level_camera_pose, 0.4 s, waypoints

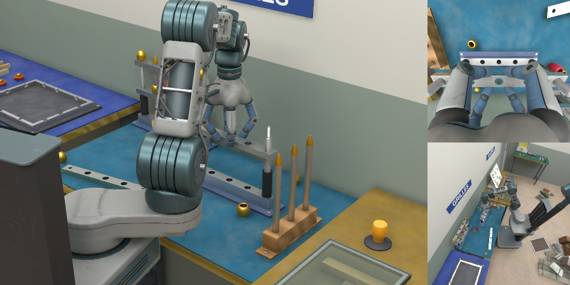R 33 744 1495, 0 100 -1, -7 1 100, 38, tips 0 -28 156, 29 0 156, 0 29 157, -29 0 157. Base. Camera 1709, 0 45 89, 100 1 0
R508686624500600499493501600038t500500500i500500500m500500500r500500500 B500500500

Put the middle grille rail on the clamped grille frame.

R508695624500600500493500600023t500518492i473500486m498471484r529500485
